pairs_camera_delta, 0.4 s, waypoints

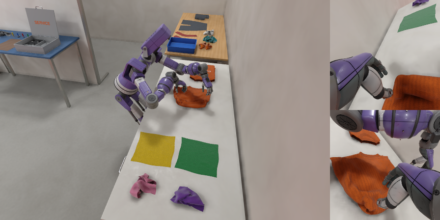R 138 -175 1756, 0 75 66, 90 -28 32, 40, tips 15 19 125, 21 75 126, 4 74 125, -13 75 122. L 362 -157 1735, -3 74 67, -51 -59 63, 40, tips 15 -19 124, 21 -75 125, 4 -75 125, -12 -75 122. Base. Camera 1956, 2 -75 -66

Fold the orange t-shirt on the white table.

R: position x=-8 y=-53 z=+22 rotation rx=-0.5 ry=+4.0 rz=+4.6 grip=+1 thumb thumb_x=+0 thumb_y=+0 thumb_z=+0 index index_x=+0 index_y=+0 index_z=+0 middle middle_x=+0 middle_y=+1 middle_z=+0 ring ring_x=+0 ring_y=+0 ring_z=+0 | L: position x=+10 y=-72 z=+36 rotation rx=-0.7 ry=-6.2 rz=-6.2 grip=-1 thumb thumb_x=+0 thumb_y=+0 thumb_z=+0 index index_x=+0 index_y=+0 index_z=+0 middle middle_x=+0 middle_y=+0 middle_z=+0 ring ring_x=+0 ring_y=+0 ring_z=+0 | base forward=+0 left=+1 turn_left=+0.0
